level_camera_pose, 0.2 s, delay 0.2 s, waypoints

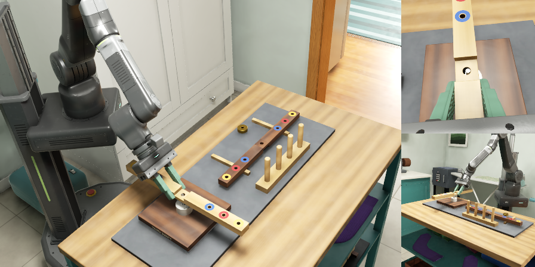R -137 916 899, 50 76 -42, -64 0 -77, 32. Camera 1013, -5 63 78, 100 8 0
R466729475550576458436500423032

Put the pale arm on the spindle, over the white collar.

R465730474551576459436500423000
